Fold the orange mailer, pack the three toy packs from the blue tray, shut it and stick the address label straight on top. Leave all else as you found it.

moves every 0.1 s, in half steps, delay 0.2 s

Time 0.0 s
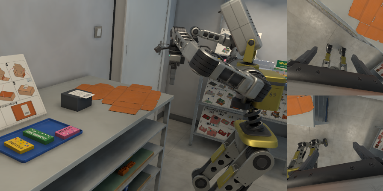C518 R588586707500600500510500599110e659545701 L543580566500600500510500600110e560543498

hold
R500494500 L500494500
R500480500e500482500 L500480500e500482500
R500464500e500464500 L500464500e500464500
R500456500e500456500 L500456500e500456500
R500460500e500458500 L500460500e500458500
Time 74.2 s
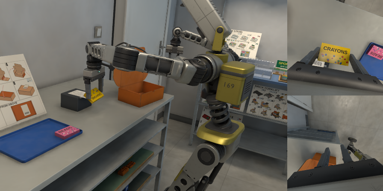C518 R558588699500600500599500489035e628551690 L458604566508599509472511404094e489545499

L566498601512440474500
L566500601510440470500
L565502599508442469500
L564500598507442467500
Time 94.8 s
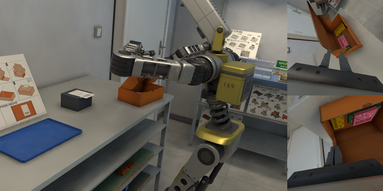C518 R531598663444572541437496422002e613553691 L500583613512564576511575435027e487551501

L495482491526510439500
L495482491524512440503
L495480493525516441500
L502478499526518443500
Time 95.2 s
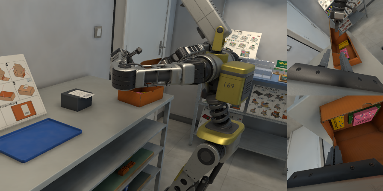C518 R531598663444572541437496422002e613553691 L498578610542533585546572449034e490565493

L519482523521516454500
L535488549516512468500
L540494555509508484500
L534498545502502495466
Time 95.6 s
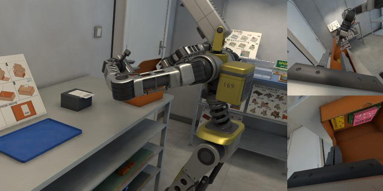C518 R531598663445572541437496422002e613553691 L502575615558503582564561453034e489576501

L518500525
L507500508500500500500
hold
hold
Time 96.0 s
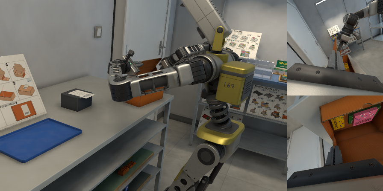C518 R531598663445572541437496422002e613553691 L506575621558500581565560453002e488577506

hold
R497502503500500500514
R500496504500500500517 L503500501503500501500
R516476503501498497500 L506504498509500512500
R539452507501492491515 L509510495518500525500
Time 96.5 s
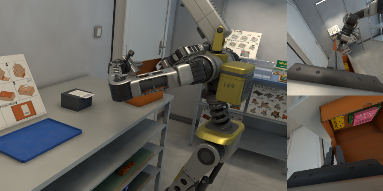C518 R531598663445572541437496422019e614553691 L506575621558500581564561453002e488577506

R557444538502480476500 L514518491527500537500
R561450567505468462516 L515522488531500544500
R543462558505460457500 L515526490535500549500
R518472532505454457517e511478496 L514528491536500551500
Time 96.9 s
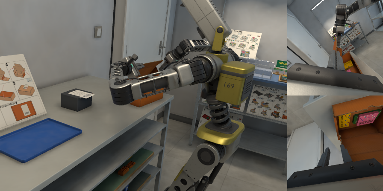C518 R540588669450578537446505416048e624549691 L509577620558500581550579464002e489580504

R499480509506448459500e476476498 L512530491535500549500
R489486493507446461516e460474500 L510530492535500549500
R484490485504446466500 L508532493535500549500
R480490480503446469514 L506534493535500549500
